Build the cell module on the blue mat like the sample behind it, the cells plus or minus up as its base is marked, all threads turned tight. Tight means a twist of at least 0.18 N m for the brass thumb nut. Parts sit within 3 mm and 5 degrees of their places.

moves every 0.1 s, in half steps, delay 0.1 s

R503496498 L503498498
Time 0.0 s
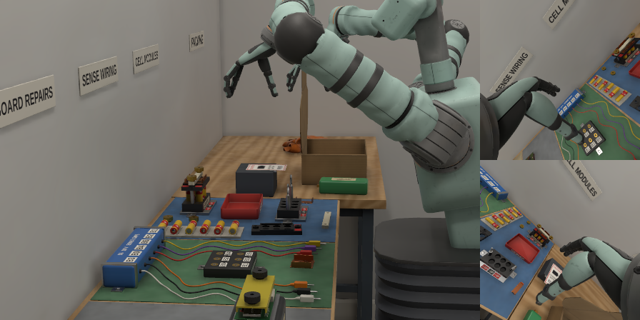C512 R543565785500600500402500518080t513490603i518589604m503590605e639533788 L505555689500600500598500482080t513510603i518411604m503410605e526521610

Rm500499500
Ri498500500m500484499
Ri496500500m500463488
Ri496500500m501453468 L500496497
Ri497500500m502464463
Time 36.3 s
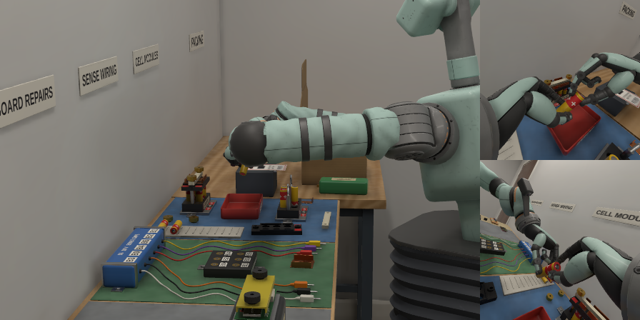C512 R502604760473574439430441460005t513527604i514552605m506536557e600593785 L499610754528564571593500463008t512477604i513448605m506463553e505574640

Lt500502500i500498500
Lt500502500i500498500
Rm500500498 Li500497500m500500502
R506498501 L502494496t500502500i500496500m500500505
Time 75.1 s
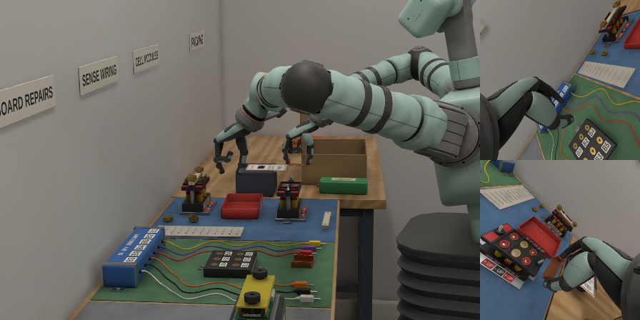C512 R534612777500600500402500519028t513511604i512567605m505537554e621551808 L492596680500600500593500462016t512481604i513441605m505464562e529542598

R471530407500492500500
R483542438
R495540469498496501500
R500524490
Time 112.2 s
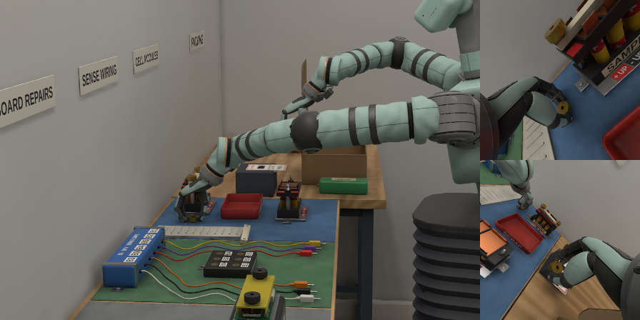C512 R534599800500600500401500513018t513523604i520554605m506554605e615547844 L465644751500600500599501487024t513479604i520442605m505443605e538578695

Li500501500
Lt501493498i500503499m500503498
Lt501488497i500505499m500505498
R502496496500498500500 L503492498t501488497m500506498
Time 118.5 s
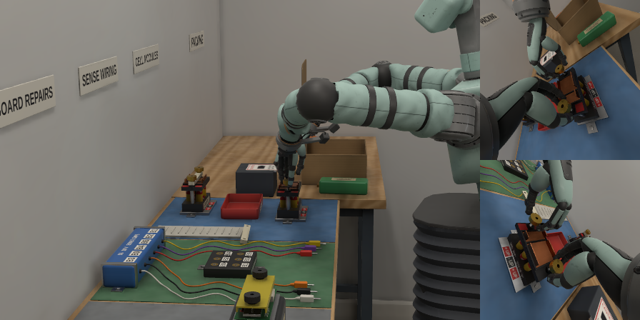C512 R531620777501600501409501457027t511520604i521560606m505559605e603564838 L527620750500600499533499406027t513480604i520439606m505441605e539556657

R497496500497398500500t501499500i499500500m500501500 L501496502502398499500
R499496498497392500500 L502496503500390500500e491478579
R502496499498386501500t501505500i500495500m500496500 L502496503501384502500t500496500i500506499m501504499
R503496498498384501500i500494500m500495500 L501496502500384503500i500504499m500503499e507460617
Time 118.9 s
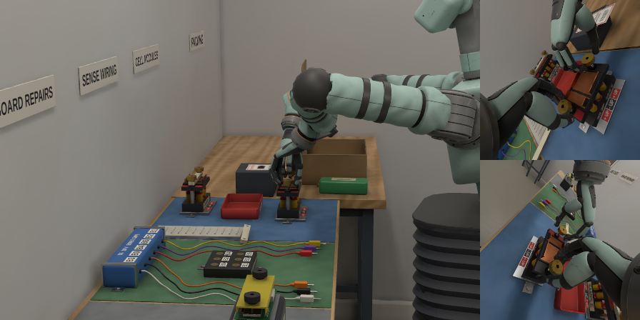C512 R530620777501600501468501405030t512518605i520561606m505561605e601573835 L527620750501600500591499458030t513481604i520439606m505439606e538551668

R502496496498398501500m500495500 L502496499498398501500t499500500i500502500m500501500
R502496496498444501500t500504499i500497499m500498499 L502494499498442501500t499500500i500501500m500501500
R503498498500498500500t501511497i499494498m500496498e497514492 L504496499498496501500t501490498i499505499m500504499
R504498499503556500500t501513496i499494498m500496498e529520543 L504498499499556498500t502480494i499509497m500509497
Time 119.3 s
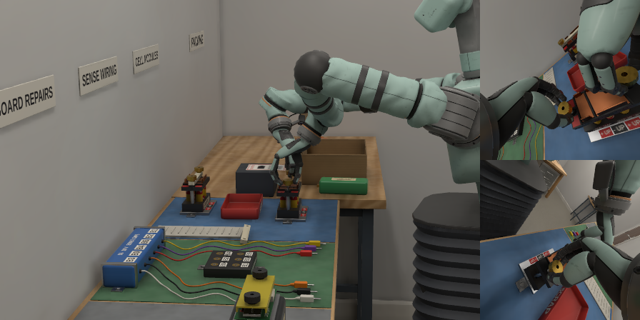C512 R530620776500600499524499403020t513523604i520556605m505556605e591576821 L527620751500600501599500513025t512480604i520442605m505442605e540544687

R504498502503600500500t501510497i499496499m500497499 L504498499499598498500t503475491i498511497m500511496
R503496500502614499500t502513496i499494498m500495498 L502496496500614500500m500508497
R503496500500614500500t503514496i499492498m500493498 L501496494501616502500t501478492i499510497m500509497e502536399
R502496499500610503500t503516495i499490497m500492497 L499496496501610502500t500480493
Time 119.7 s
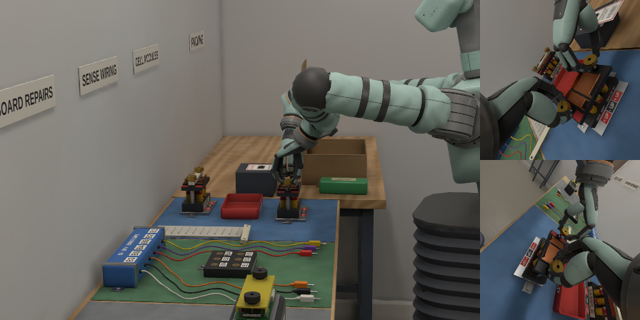C512 R531620777501600501444501417018t512525604i520556605m505556604e602575837 L527620751501600500577499436016t515474603i519445605m505445604e538553665

R504496499498604501500t503518494i498489497m500492497 L499498496500604500500t499483494i499510497m499509497
R503496498498598501500t502516494i498491497m500493497 L499498498502600499500t499486495i499508498m499507497
R502496499498594501500t502514496m500494498 L497496500503594500500t498490497i499506499m500506498e496550485
R502496499500596500500t501508498i499495499m500497499 L497496500503596500500t499494498i499503499m500503499e490584500
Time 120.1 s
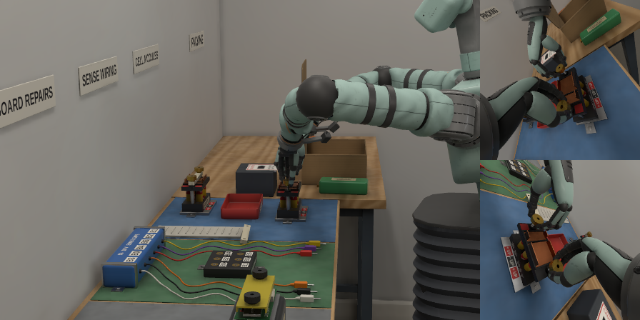C512 R531620777500600500405500469017t513526604i520556605m505555604e603567838 L527620750500600499521499402017t514475604i520445605m505445604e539554658

R500496497500606500500t500501500i500499500m500499500 L497498500502608499500t500499500i500500499m501500500
R499496498501570502500t500499500i500501500m500501500 L500496500502570499500t500500499i500499500m500499500
R500496500500480500500i500502500m500502500 L500496500503480500500t500501500i500499500m500499500
R506498501499414498500t501500499i500503500m500503500 L502498499500414500500t499501500i500499500m500498500
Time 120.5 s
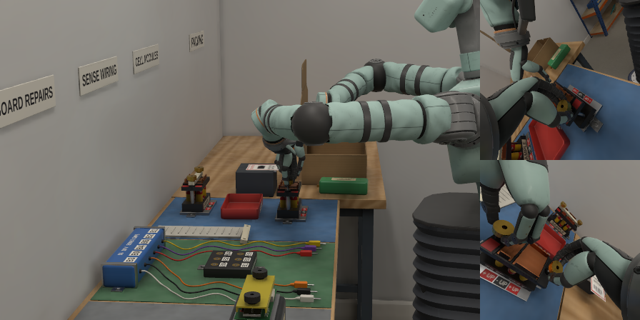C512 R530620776500600500402500522021t512522604i521556605m505556604e597562830 L527620750500600500468500405020t515476604i520443605m506443605e537568660

R507498502500398500500t501500499i500504500m500503500 L506496501500400500500t499502500i500499500m500498500
R502496503498400501500i500502500m500501500 L506496501500402500500t500503500i500498500m500497500
R498498501498400501500t500498500 L503496500502402499500
R498498501498398501500t500497500m500501500 L501496502503398500500t500503500i500499500m500499500
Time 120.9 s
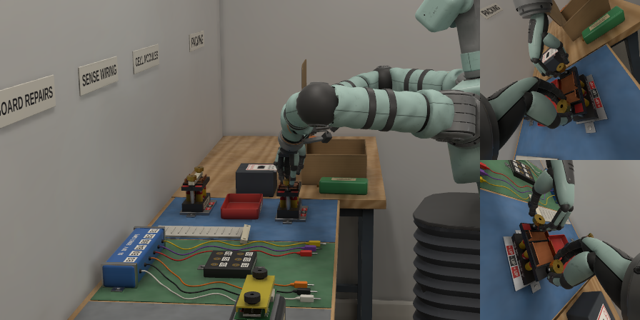C512 R531620777501600501413501450024t513522603i521560605m505559604e603567838 L527620750501600499541499409025t515478604i521441605m506440605e539558657

R500496500497394500500i500501500 L501496502501392502500t499503501
R502496499497390500500t500499501i499500500m500501501 L501496502501388502500t498501501i499501500
R502496499498386501500t500503501i499496500m500497501 L501496502500386500500t498497501i499505500m500505500
R503496498498384501500t500503501 L501496502498386501500e508456618
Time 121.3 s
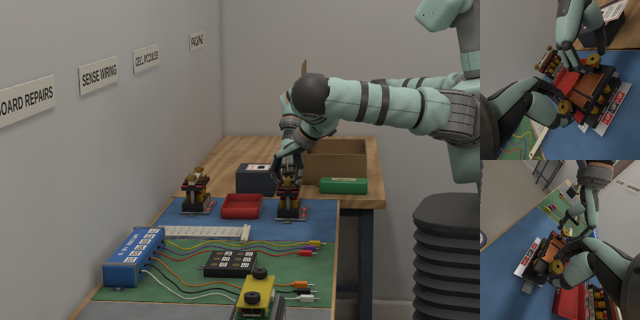C512 R530620777500600500489500401026t513520604i520559605m505559605e597578830 L527620751501600501598499478026t513480605i520441605m506440605e537552675

R504496495498418501500t500503500i500496500m500496500 L502496499497418502500
R502496496500466500500t500505499m500497499 L502494499498464501500t501495499i500501500m500500499
Rt501513497i499495499m500494498 Lt502488497i500503499m500503499
Rt502521493i499491497m500491496 Lt502485495i499504498m500504498
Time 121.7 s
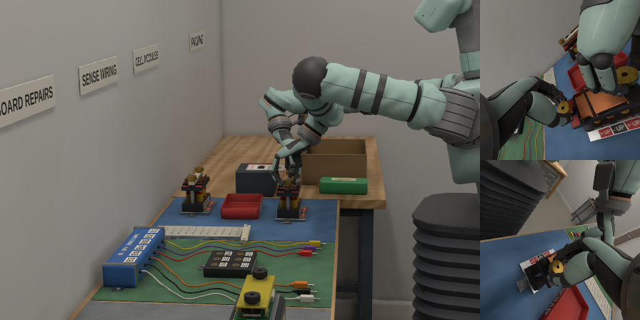C512 R530620777500600499526499403019t513523604i520555605m505555605e590578821 L527620751500600501599500515020t512478605i520445605m506444604e539547686

R503496498501504502500t502519494m500493497 L502496499500502500500t502485495i499505498
R504496499501536502500t502517494i499493498 L502496499500536500500
R503496500502584499500t502514496i499494499m500495499 L502496499500582500500t502482494i499508498m499506498
R503496500502610499500t502512497i499495499m500495499 L503496498500608500500t502480494i499509498m499507498
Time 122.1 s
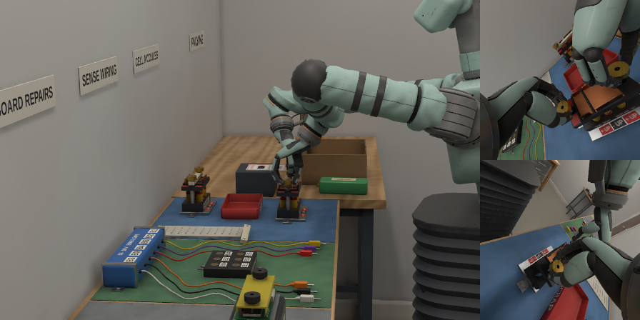C512 R530620777500600500506500400017t512525604i520555605m505555604e593578824 L527620751500600500600500496018t513476604i519445604m506445604e538548683

R503496500500616500500t502510498i499496499m500496499e551468565 L502496496500616500500
R503498500498612501500t502508498m500497499 L500496497500614500500t501482494
R504498499500606503500t501505498i500498499m500498499 L500496497501608502500t500486495i499508498m501506498
R504496499500600503500t501504499i500498500 L500498497503602500500t499491498i499506499m501504499
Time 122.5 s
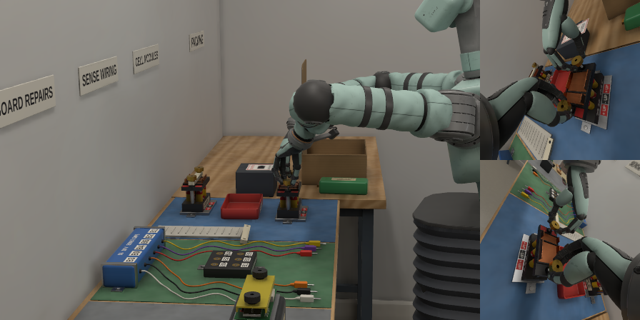C512 R531620777501600501429501430018t513524604i520556605m505555605e603571838 L527620750500600499563499422017t513474604i520444605m504445604e538557662

R503496498498598501500t500503500i500499500m500499500 L499498498502600499500t499494498i500505499m501503499
R503496498498600501500t500503500i500498500m500498500 L497496500500598500500t499496499i500503499m500502499e494550502
R502496499500606500500t500501500i500499500m500499500 L500498500500604500500t500498500i500501500m500501500
R499496498500596500500t500500499i500500499m500500499 L501498502504598499500t500499500i499500500m499500500
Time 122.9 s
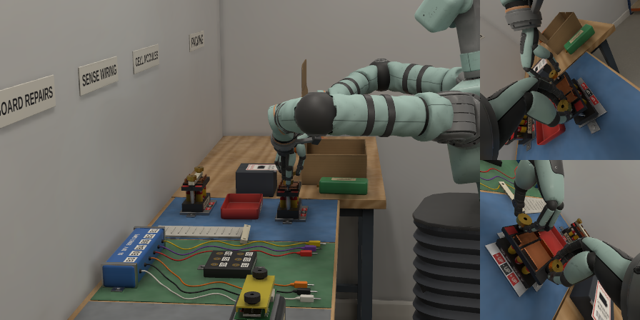C512 R531620777500600500400500509020t512524605i520556606m506556605e599561833 L527620750499600498482498402019t513475604i521443605m505444605e538566658

R499496498500518500500t501499499i500501499m500501499 L501496502504520499500t500501500i499499500m500499500
R504498499500432500500t501499500i500503500m500502500 L502498499500432500500i500498500m500498500
R507498502500400500500t501499500i500504501m500503501 L504496499500400500500t499502500i500498500m500497500
R504496505498400501500t500498500i500503500m500503500 L507494502500400500500t500503500i500498500m500497500
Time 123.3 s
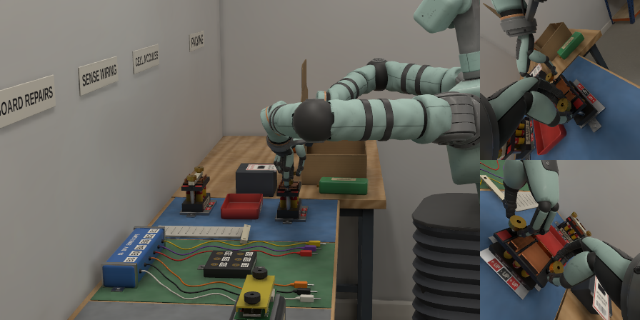C512 R531621776501600501400501493023t513521604i520558605m506557605e599562834 L526621750500600499497499400022t513476604i520441606m505442605e538565657

R501496502497400500500i500501500 L506496501500402500500t500504500m500499500
R498498501498396501500 L503498500503398500500t500504500i500499500
R497496500498392501500t500499500m500501500 L501496502503392500500
R500496500497388500500t500499500 L501496502500386500500m500499501
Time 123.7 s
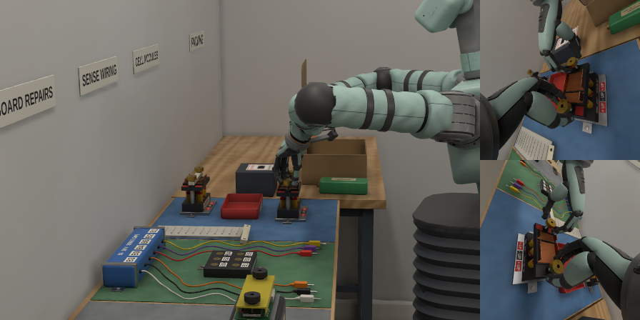C512 R531621777500600502434501425027t513520604i520560605m506560605e603568839 L527621750501600500568499426028t513480604i520439606m505441605e538558659

R502496499497384500500t500504500i500496500m500496500 L501496502500384500500t500496500i500506500m501504501e495468604
R503496498498384501500 L501496502498384501500
R504496495498406501500i500496500m500496500 L503494500498406501500t500494499i499504499m500503499
R504496495500452500500t500504499i499498499m500499499 L503494500498452501500t501485496i499507498m499506497
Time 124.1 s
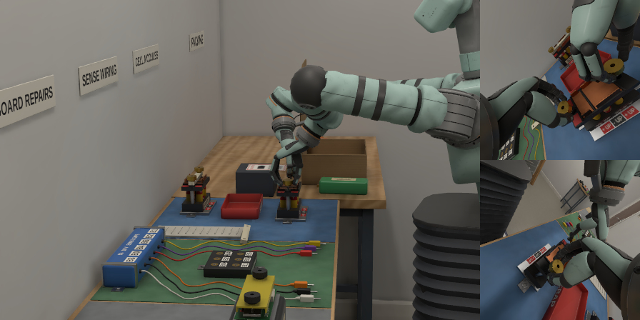C512 R530620777500600499520499402021t513523604i520557605m505557605e591577823 L527620751500600501600500509022t512479605i520444606m506444605e538549683

R503496498503510500500t501512496i499494498m500496498 L502496499498508501500t501498500i500501500m500501500
R503496500503568500500t502521493i498491497m499492497 L504498499498566501500m500499501
R503498500502604499500t503523492i499490497m499491497e553488578 L503498498499602498500t502491498i500503499m500502500
R503496500500616500500i498488497m499490497 L502498496499616498500t501484495i499507497m500506497e499544391
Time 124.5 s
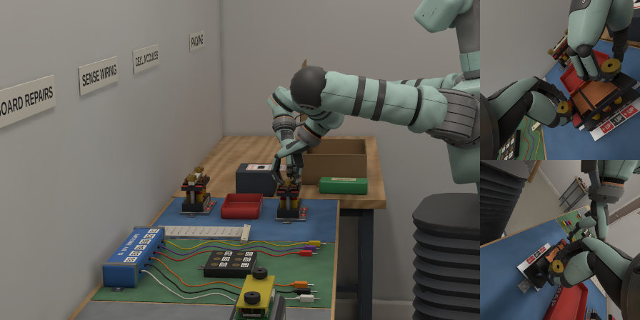C512 R530621777500600501491501400017t512525603i520555605m505555604e594577827 L527620751500600500598500482021t513478605i520445606m505444605e537551679

R503496500500614503500m500491497 L502498496500616500500t500489496i499506498
R504496499500608503500t503519493m500492497 L500498497501610502500t499493498i499504499m500504498
R503496498498602501500t502515495i499491498m500494498 L500498497502604499500
R503496498498598501500t502511497i499493498m500496499e490464487 L500496497502600499500t498492498i499506498m500506498
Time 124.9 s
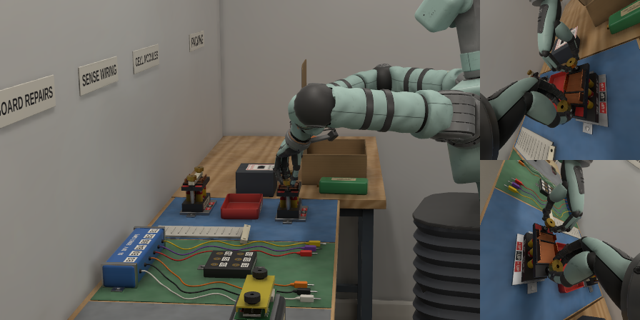C512 R531620777500600501420501440016t512526604i520556605m505554604e604566838 L527621750500600499551499414018t514475604i520445605m505444605e538558659

R503496498500598500500t501507498i499496499m500498499 L499496498503598500500t499491498i499507498m500507498e498542491
R502496499500604500500t501503499i499498499m500499499 L499496498502602499500t500496499i500503499m500503499
R499496498501608502500t501500500i500499500m500499500 L500496500502608499500t501500500i500499500m500499500
R500496500501544502500t500499500i500501500m500501500 L500496500504546499500t500501500i500499500m500499500
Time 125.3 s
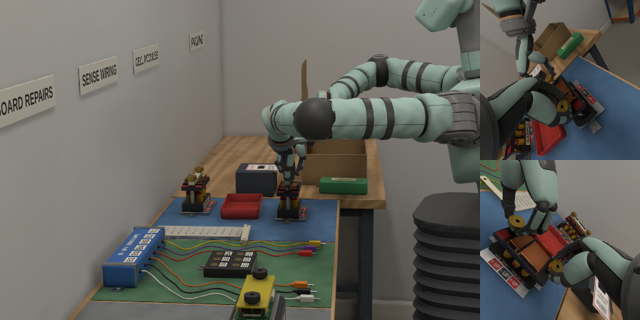C512 R531620777501600499401501514018t512524604i520556605m505555604e599559833 L527620750499600499477499403018t514475604i521444605m505444605e538565658

R502496499503452500500t500499500i500502500 L502496499502452499500t499502500i500498500m500498500
R506498501503404500500t501500500i500503500m500503500 L503496500500404500500t499502500i500498500m500497500
R505498504500398500500t501498500i500504500m500504500 L503496500501400502500t500503500i499498500
R502496503498400501500 L504496499502402499500t500503500
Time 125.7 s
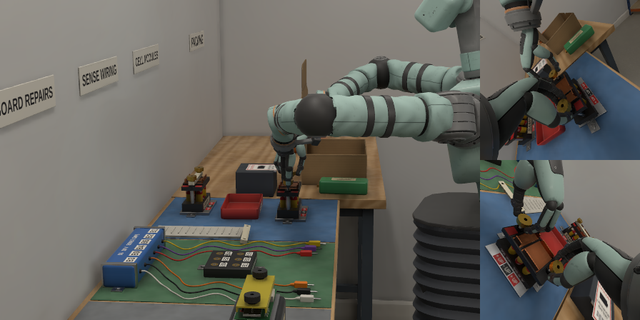C512 R531621776501600501404501471024t512522604i520559605m505558605e602562837 L527621750499600499519499402024t514478604i521441605m505441605e539560656

R498496501498400501500i500501500e508546511 L503496500502400499500t499503500
R498498501498398501500t500497500e490568493 L501496502503398500500t499503500
R500498500498392501500i500501500 L502496503501392502500
R503498500498386501500t500503500i500498500m501499501 L502496503500386500500t499498500i500502500m500502500
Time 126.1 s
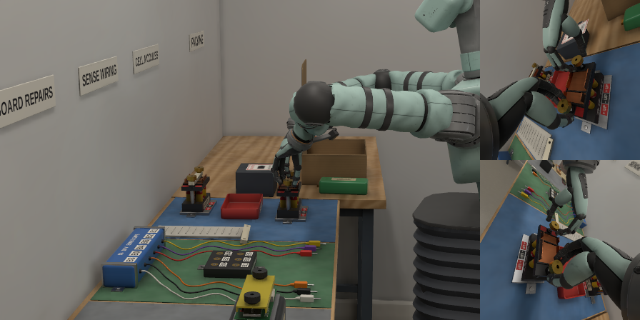C512 R530621777500600501453501412028t512519604i520560605m505560604e601573836 L527621750501600500583500444028t513481604i520440605m505440605e537557665

R503496498498384501500i500495500m501497501 L501496502500384500500t500496500i500504500m500504500
R502496496500392500500m501496500 L500496500498392501500i500504500m500504500
R502496496500432500500i500499500m500499500 L502494499498432501500i500501500m500501500
Rt501509498i499496499m500496498 L503494500498476501500t501490498i499504499m500503499
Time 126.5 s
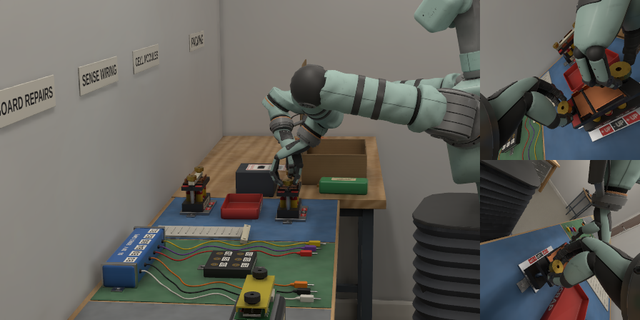C512 R530620777500600499524499403022t513522604i520557605m506557605e591577821 L527620750500600501599500513023t512479604i520444605m505444605e538550684

Rt502518494i499493497m499493497 Lt502480494i499507498m500507497
Rt501513496i499495498m499495498 Lt503476492i499510497m500509496
R503496498501508502500t501514495i499495498m500495498 L500496500500508500500t504478492
R503496498503550500500t501516495i499494499m500494498 L502498499499548498500t504478492i499510497m500509497
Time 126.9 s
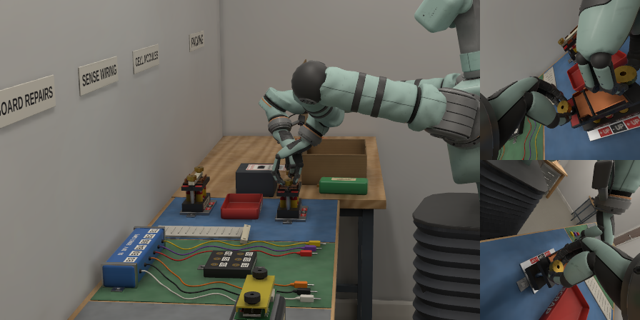C512 R530621777500600500524500403018t513525604i520555604m505555604e591577821 L527620751500600500599500514017t511476604i520446604m505446604e538549685

R502496499502594499500t502518494i499493498m500493497 L502498499499592498500t504479493i499509498m500507498
R503496500500612500500t502519493i499492498m500492497e553478575 L502496499500612500500t504482494i499508498m500506498e496546394
R503496500498614501500t502520493 L500498497500616500500t504485496i499506499m500505499
R503496500498610501500i499491498m499491497 L500498497500614500500t503490497i499504498m500503499
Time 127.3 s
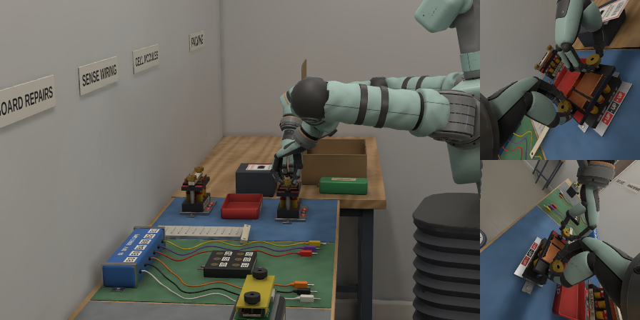C512 R531621777500600501457501410017t513526604i520555605m506556604e600575834 L527620750500600499586500449017t512475604i520445605m505446604e537556669

R502496499498606501500t502518494 L502498499502608499500t501495499i499503499m500501500
R502496499498602501500t501516495i499492498m499492498 L502498499502604499500t500497499i500502499m500501500
R502496499500600500500t501513496i499494498m500494498 L500498500502600499500t499497499i500504499e500534487
R500496500500602500500t501507498i500497499m500496499 L500498500502600499500t500498500i500503500
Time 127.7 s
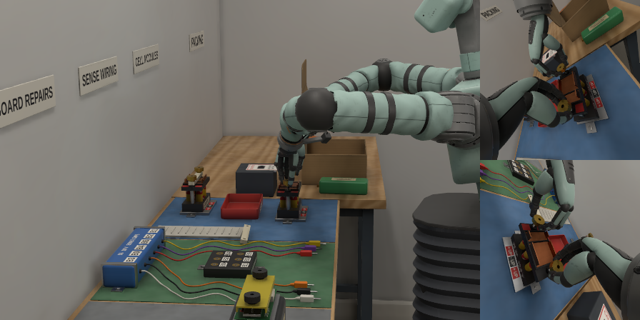C512 R531621776500600500405500468017t513526604i520555605m505556605e603562838 L527620750499600499521499402018t513475604i520443605m505445605e539560656

R500496500500610500500t500501500i500499500m500499500 L501498502502606499500t500499500i500501500m500501500
R500496500501570502500t500499500i500501500m500501500 L503498500502570499500t500501500i499500500m500499500
R500498500501480502500t500499500i500501500m500502500 L504498499502480499500t500502500i499499500m500498500
R504498502500414500500t501499499i500503500 L504498499498412501500t500502500i500498500m500497500
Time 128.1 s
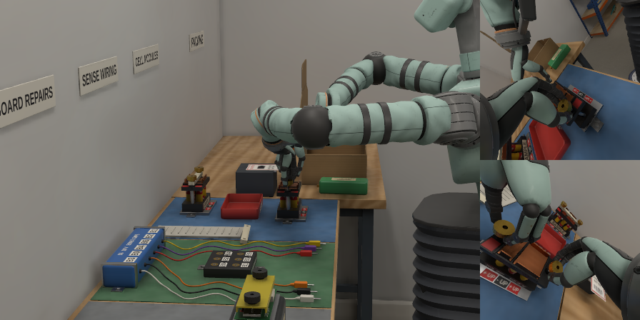C512 R530621776500600501401500515021t513522604i520556605m505557605e598558831 L526621750500600500476500403021t513476604i520442605m505444605e538568659

R507496502498396501500t500499499i500503500m500503499 L506496501500396500500t500503500i500498500m500497500e507456480
R502496503497396500500m500502500 L506494501502398499500t500503500i500497500
R498496501497394500500e512550516 L503496500500398500500i500498500
R497496500498394501500i499500500m500499500e497574500 L501496502500394500500t500502500i500501500
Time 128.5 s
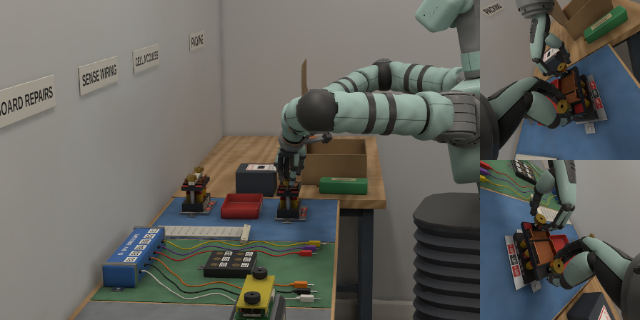C512 R531621777501600501415502448025t513521604i520559605m505559604e603562838 L527621750501600499543499410026t513479604i520439605m505441605e539561656

R498496501498392501500t500498501i500501500m500499500 L502496503501390502500t500502500i500501500m500499500
R501496502497386500500t500500501i500499500 L502496503501386502500t500499500i500503500m500502500
R503496498497384500500t500499501i500500501m500501501 L501496502500384500500t500499500i500501500m500501500
R504498495498388501500t500506499i500497500m500498500 L502496499498388501500t500491499i500504499m500504499
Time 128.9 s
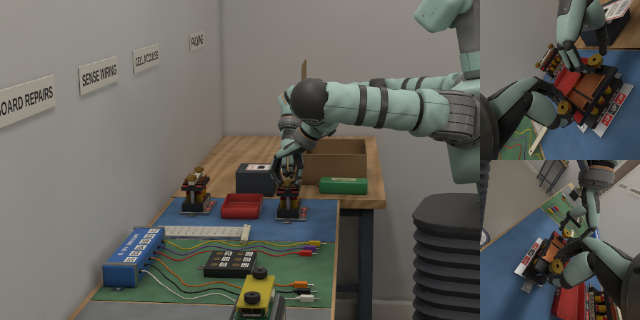C512 R530621777501600500493500400026t513520604i520559605m505559605e596577829 L527621751501600501598499483026t513480604i520441605m505442605e537555675

R504496495498428501500t500501500i500499500m500499500 L502494499498428501500t500500501i500504500m500503500
R503496498500480500500t500502500i500498500 L502494499498478501500t500492498i500505499m500504499
R502496499503540500500t501511498i499494499m500495499 L503498498498538501500t502483495i499507498m500507498
R503496500503590500500t502521493i499489497m500491497 L506498498497588500500t503476491i499510497m499509496e490542416
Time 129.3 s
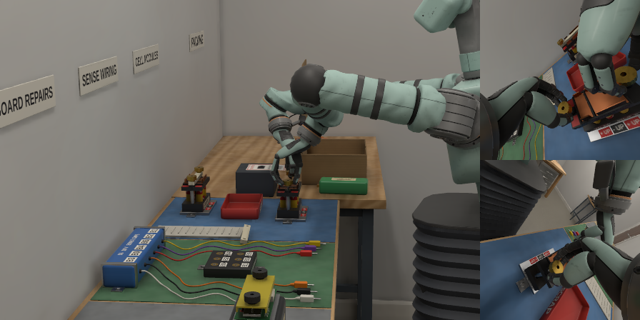C512 R530621777500600499519499402023t513522604i520557605m505558605e591577822 L527620751500600501600500509020t513478604i520446605m505445604e538551684

R503496500503612500500t503524491i499488496m500489496 L503498498500612500500t501481493i499507498m499507497
R504496499500616500500t503519493m500492497e548460561 L502498496500616500500t500481493i499509497m500509496
R503496498498614501500t503517494i498489497m500492497 L501496494500614500500t500482494m500509497
R503496498500608503500t503514496i498492498m500494498 L499496496500610500500t499485496i499509498m500508498
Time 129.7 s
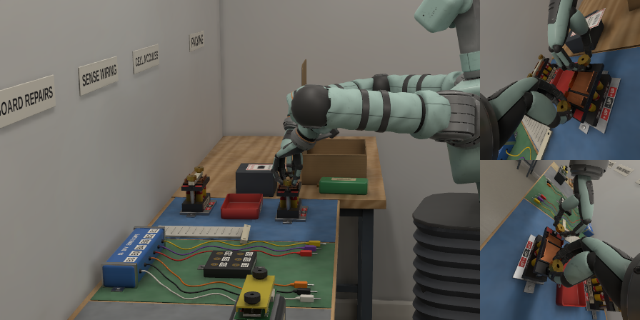C512 R531621777501600501432501426016t512526604i521555605m505555604e603569838 L527621751500600499567499426016t514474603i520446605m505445604e538561660

R503496498500604503500t503511497i498493499m500495499 L499496496503606500500t499488496i499508498
R503496498498602501500t503508498i499494499m500497499 L498498497503602500500t498489497i499506499m500506498
R500496497498604501500t501504499i499497499m500498499 L497498500502604499500t499495499i499503499m500504499e494552512
R500496497500610500500t500501500i500499500m500499500 L498498501502610499500t500499500i500501500m500501500
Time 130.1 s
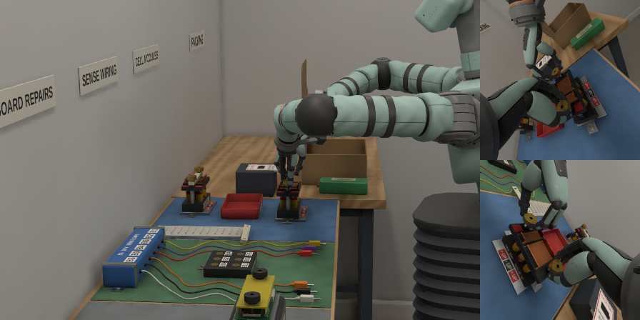C512 R531621777500600500401500486018t512525604i520556606m506555605e602561837 L527620750499600499504499400017t514475604i520445605m505445605e539563656

R499496498500570500500t499500500i500501500m500501500 L500498500503572498500t500501500i500499500m500499500
R502498499500480500500t500499500i500502500m500502500 L499498498502480499500i500499500m500498500
R504498499500414500500i500503500m500503500 L502498499500414500500t499502500i500498500m500498500
R507498502500396500500t501499500i500503500m500503500 L506494501501398502500t500503499i500499499m500498499
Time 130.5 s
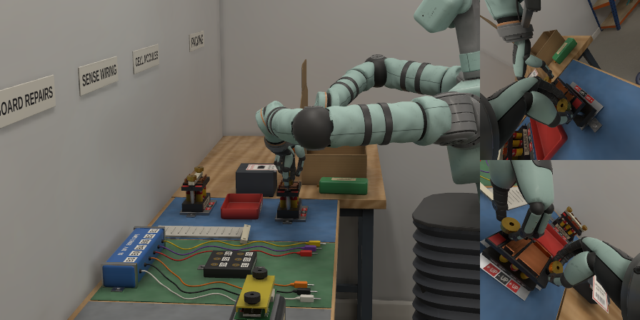C512 R531621776500600500400500495022t512522604i520558605m506557605e600561834 L527621750500600499495499400022t514476604i520442606m505442605e538567656

R502496503500396500500t500498500i500503500m500503500 L506496501501398502500i500498499m500497499
R500496503498396501500m500503500 L503496500502396499500t500502500
R498498501497394500500t500497500m500501500 L500496500502394499500t500502500m500499500
R500498500497390500500t501497500 L501496502500390500500t499502501m500500501
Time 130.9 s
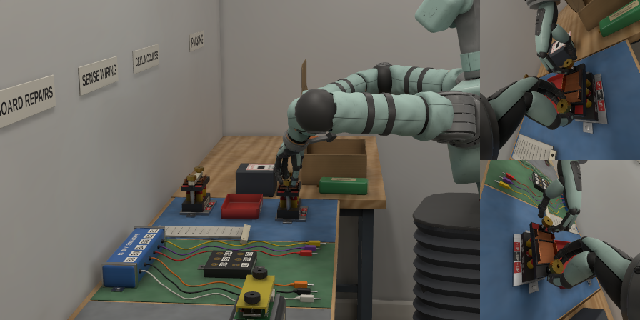C512 R531621777500600502426501432027t512521604i520560606m506561605e604565838 L527621750501600500560499420026t514479604i520440605m505440604e538561657

R502496499497386500500t501503500i500497500m500499500 L502496503501384502500t498500501i499500501
R502496499498384501500i500495500m500496501 L502496503501384502500t498497501i499503501m500504501
R502496496498388501500 L501494502498390501500m500505500e506454612
R502496496498428501500t501500500i500499500m500498500 L502494499498428501500t500499500m500502500
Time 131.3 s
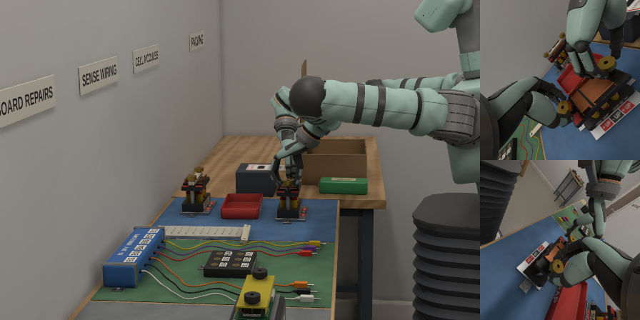C512 R530621777500600500504500400023t513522604i520558606m506559605e596576829 L527621751501600501600499493025t513479605i520441605m505441606e536556675

R503496498500474500500t501505499i499497499m500499499 L502494499498472501500t501494498i500502499m500502499
Rt501511497i499495498m500497498 Lt502486496i500505498m500505498
Rt500509498 Lt502479493i499509497m500508496
R503496498501506502500 L502496499500506500500t503476491i499510497m500509496
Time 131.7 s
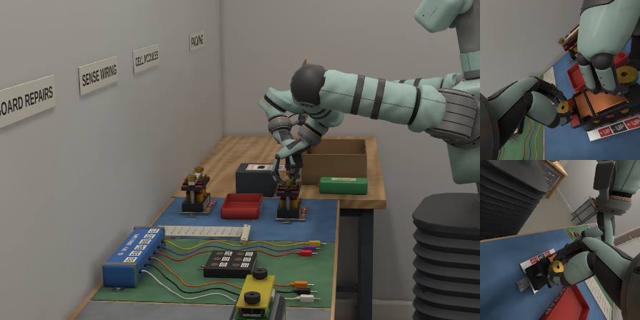C512 R530621777500600499526499403019t513524604i520555605m506557605e591576821 L527621751500600501599500515019t512477604i520445604m505445604e538551685

R502496499503546500500t501510497i499496499 L502498499500544500500
R503496500502590499500t501512496i499495499m499496499 L502498499499590498500i499510497
R503496500500610500500t502513496 L502496499500612500500t503479493i499509498m500507498
R502496499500616500500t502514496i499493498m499495498 L502496499501616502500t502481494i499508498m500506498
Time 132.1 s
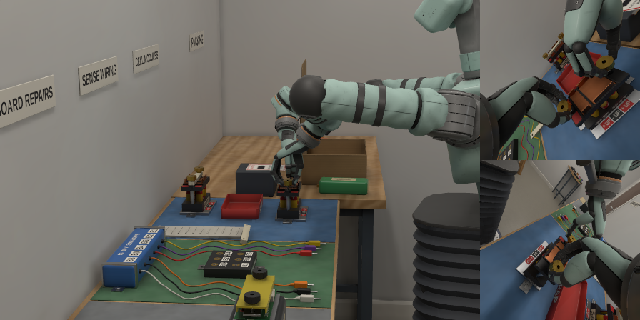C512 R531621777500600501480501402018t513525604i520555605m505557605e596576830 L527621751501600500596499471016t513475604i520445604m505446604e537556675

R502496499498612501500t502515495i499492498m500494498 L500496497501614502500t502484495i498507498
R503496500498606501500t501515495e514450515 L500498497500610500500t501489497i499505499m500504499
R503496500498604501500i499491498m500493498 L499498498500606500500t500494498i499503499m500502499
R502496499498602501500t501514496m500493498 L500498500503602500500t500496499i499503499m501501500e502530489
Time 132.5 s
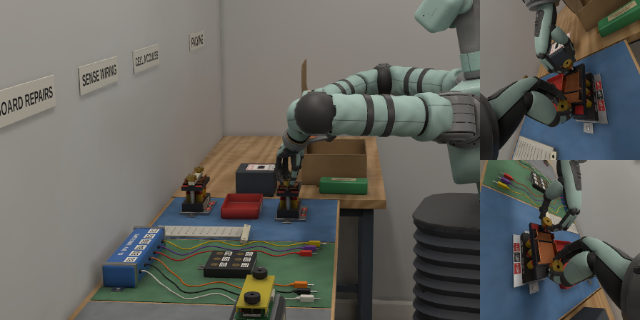C512 R531621776501600500409501458017t513526604i520555605m505556604e603564838 L527621750500600499532499405017t513474604i520443605m505445604e538563656

R500496500500606500500t500508498i499495499m500496499 L500498500502604499500t500498500i499502500m500501500e496554511
R500496500500612500500t500501500i499500500m500499500 L500498500502610499500t500499500i500501500m500501500
R500496500501570502500t500499500i500501500m500501500 L501496502502570499500t500500499i501500500m499500500
R501496502501480502500t500499500i500502500m500502500 L503498500500480500500t500501500i500499500m500499500
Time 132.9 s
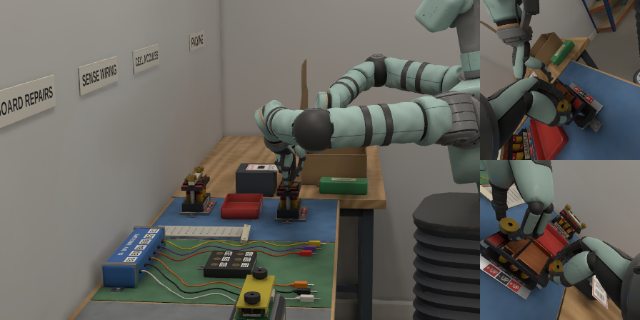C512 R531621776500600500403500523019t513524604i520555605m505557605e597558831 L527621750500600500467500406019t514475604i520442605m505444605e538571659

R504496502500414500500t501499500i500503500m500503500 L504498499498414501500t500502500i500498500m500498500
R507498502498396501500t500499500i500504500m500503500 L506496501501396502500t500503500i499498500m500497500
R502498503498396501500i500502500m500501500 L506494501503396500500t500503500i500498500m500497500
R500496503497394500500 L503496500502396499500i500499500m500498500
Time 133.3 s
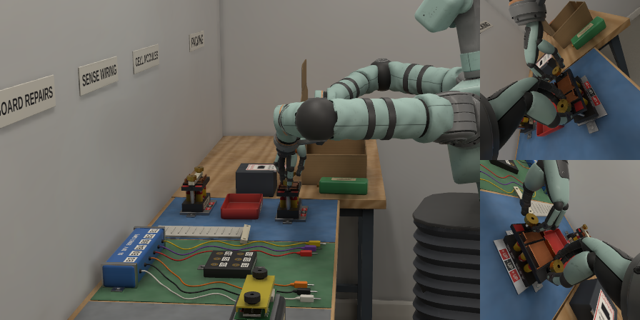C512 R531621777501600501406501466025t513522604i520559605m505560605e602562837 L527621750500600499525499403024t514477604i520440605m504442605e539565655

R497496500497394500500 L501498502502394499500t500503500i500501500
R497496500498392501500t500498500 L502496503501390502500t499503500i500501500m501500500
R500496500498386501500t500502500i500498500m500499500 L502494503501386502500t499499501i500502500m501501501
R502496499497384500500i500499500m500500501 L501496502500384500500t499496501i500505500m501504501
